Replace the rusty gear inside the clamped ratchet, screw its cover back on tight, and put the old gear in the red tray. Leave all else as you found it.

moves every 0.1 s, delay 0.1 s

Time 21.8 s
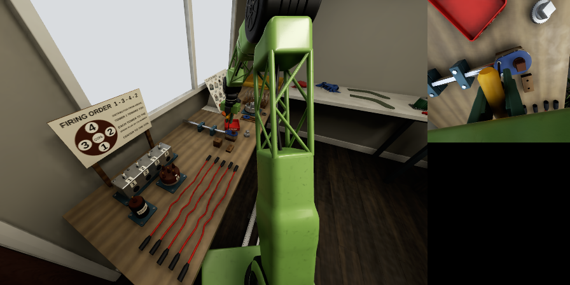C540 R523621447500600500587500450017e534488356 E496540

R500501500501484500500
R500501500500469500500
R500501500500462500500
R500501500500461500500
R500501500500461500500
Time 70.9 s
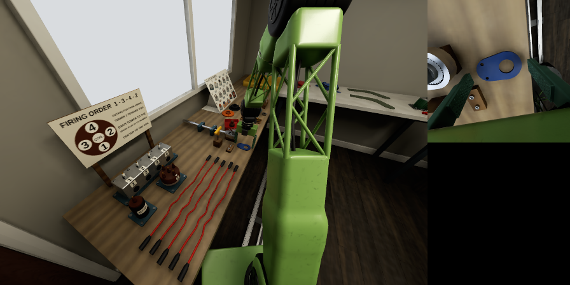C540 R546642420500600500589500454100e545485352 E496540

R500511501
R500508500
R500505500
hold
hold
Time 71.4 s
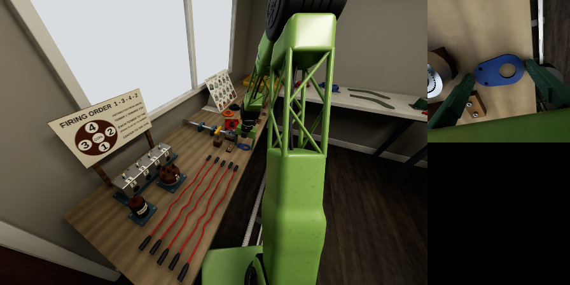C540 R546646420500600500589500454095e546487355 E496540

R500500500500501500500
R500500500500501500485
R500500500500500500500
hold
hold
hold
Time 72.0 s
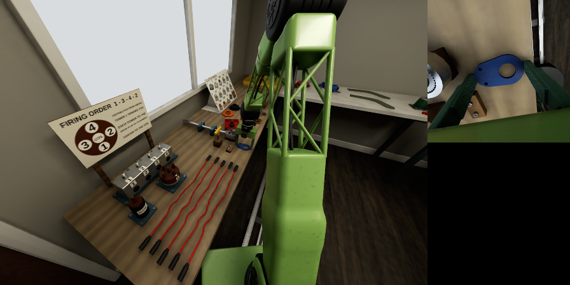C540 R546646420500600500589500454087e546487355 E496540

hold
R501500500500500500490
hold
R500500500
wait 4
R500488500
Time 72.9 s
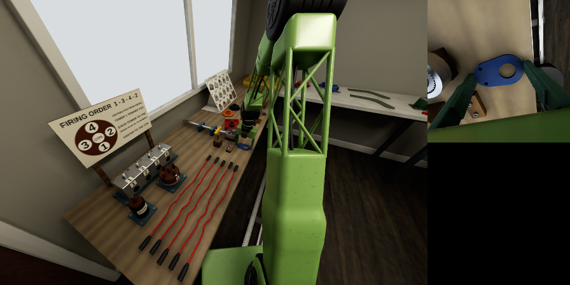C540 R546646420500600500589500454086e546487355 E496540

R500474500
R497462502
R493458508
R483462519
R473471531
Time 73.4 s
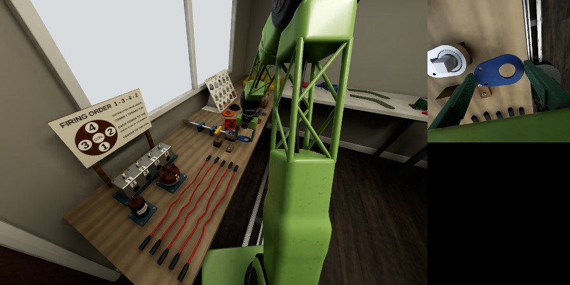C540 R544629423500600500589500454086e545481345 E496540

R466482538
R466490539
R475504529
R486514516
R495511506
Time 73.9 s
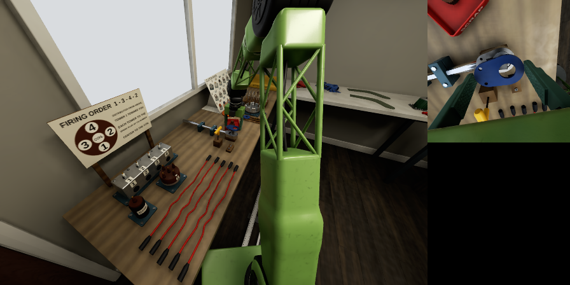C540 R529624440500600500589499454086e537485351 E496540

hold
hold
hold
R500507499
R500514499
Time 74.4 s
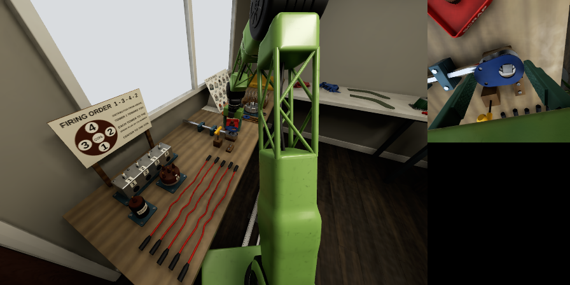C540 R528626441500600500589500454086e536486354 E496540

R500516500
R500513500
R500510500
R500507500
R500503500
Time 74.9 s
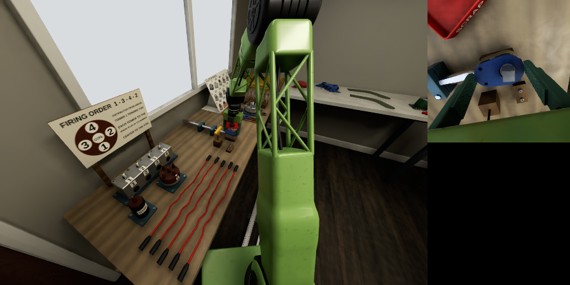C540 R528633441500600500589500454086e536489358 E496540

hold
hold
R500501500500500500510
R500501500500500500509
hold
hold
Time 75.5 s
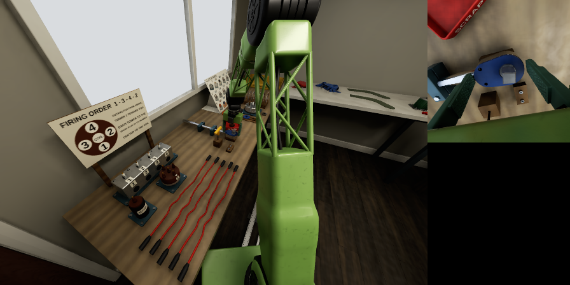C540 R528634441500600500589500454095e535490359 E496540

R500493499500498500497
R500482497500495500500
R499477492500486500485
R499483486500473500500
R498491482500464500477
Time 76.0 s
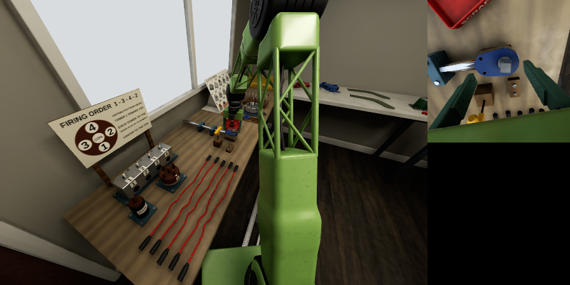C540 R528627438500600500595500469079e536486354 E496540

R498499480500461500500
R498505480500460500477
R499507480499460500500
R498510480500460500477
R498514480500460500500
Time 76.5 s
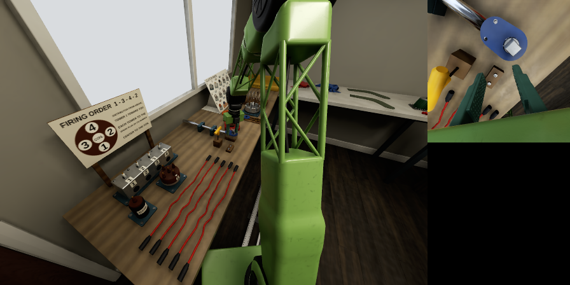C540 R527628427500600500590500543045e536482347 E496540

R499520481500461499479
R499529482500464499500
R499533486499473500493
R499530493499486500500
R500521499500495500500
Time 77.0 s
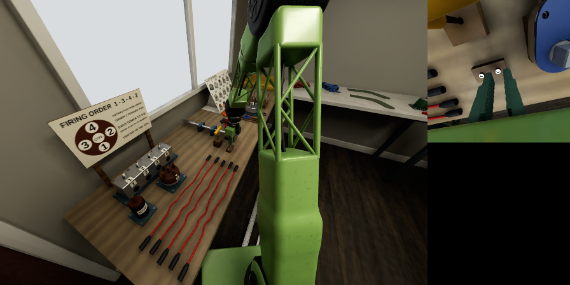C540 R526642418500600500548500588018e534484350 E496540

R500509500
R500501499
hold
hold
R500500500500500500490
hold
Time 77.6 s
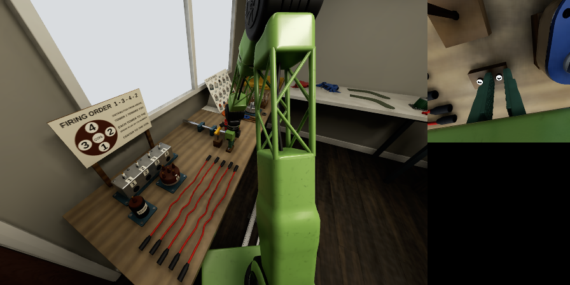C540 R526646418500600500546500589018e533487354 E496540

hold
R500500500500500500497
R500497500
R500492500
R500487501
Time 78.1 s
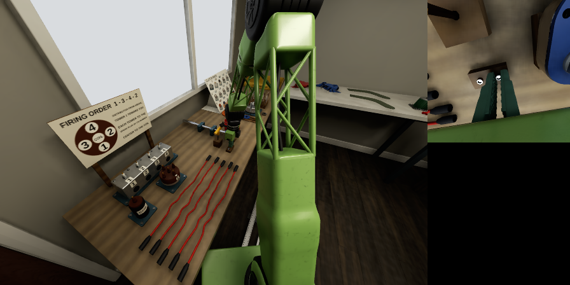C540 R526645418500600500546500589009e533486353 E496540

R500483502
R499479511
R498476526
R497475538
R497474544
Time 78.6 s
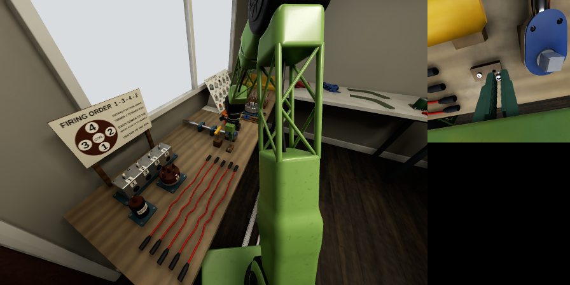C540 R525635424500600500546500589009e534484349 E496540

R496480545
R496491543
R497503533
R499513517
R500515505
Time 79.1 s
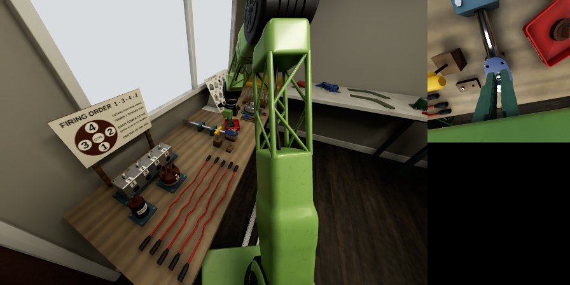C540 R523627446500600499546500589009e533490358 E496540

hold
hold
hold
hold
R500505500
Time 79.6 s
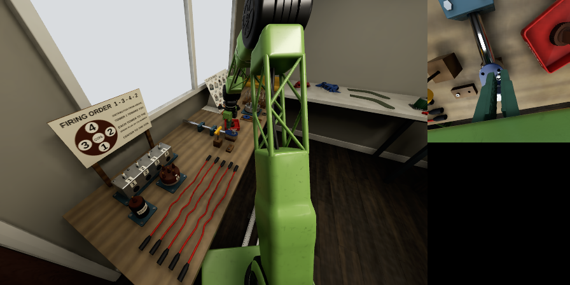C540 R523631447500600500546500589009e533491361 E496540

R500510500
R500511500
R500508500
hold
R500502500500503500500
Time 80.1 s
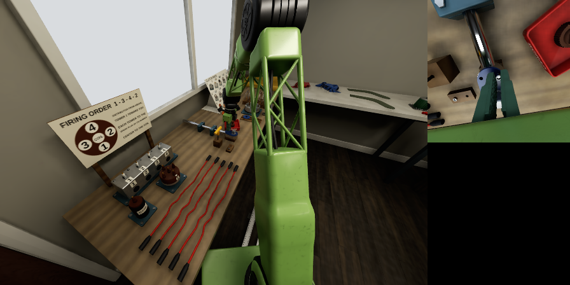C540 R523635447500600500546500589009e533493363 E496540

R500502500500517500500
R500502500500531500500
R500501500500538500500
R500501500500540500500
R500501500500540500500
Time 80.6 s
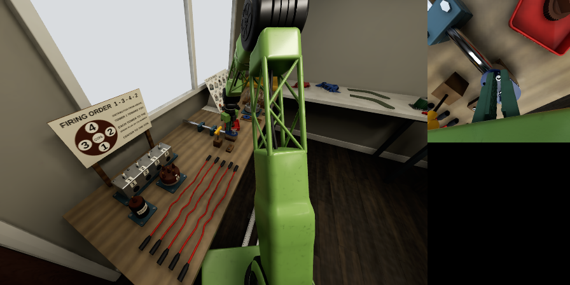C540 R523635447500600500581500558009e533493363 E496540

R500501500500540500500
R500501500500540500500
R500501500500540500500
R500501500500540500500
R500501500501541500500
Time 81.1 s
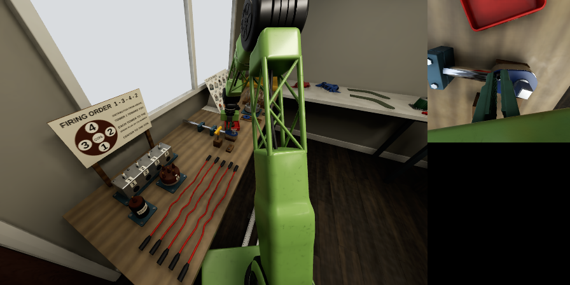C540 R523635447500600500599500486009e533493363 E496540

R500501500501541500500
R500501500500540501500
R500501500500539501500
R500501500500539500500
R500501500500539500500
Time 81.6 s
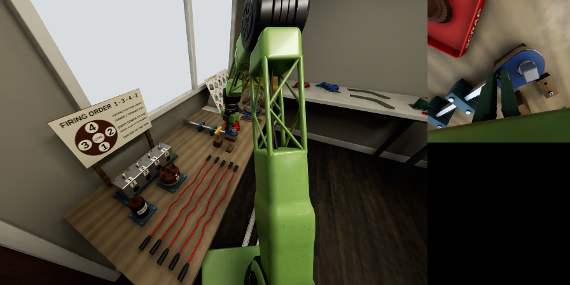C540 R523635447500600500561501421009e533493363 E496540

R500501500500540500500
R500501500500540500500
R500501500500539500500
R500501500500539500500
R500501500500539500500
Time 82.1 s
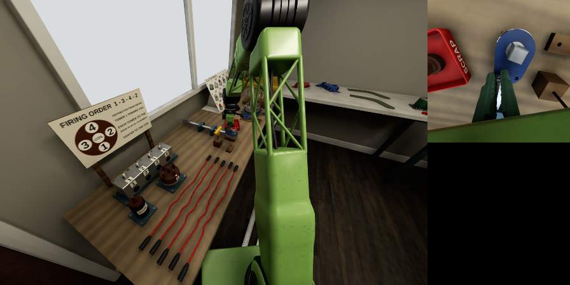C540 R523635447500600500490500400009e533493363 E496540

R500501500500533500500
R500501500500517500500
hold
hold
R500501500500500500506
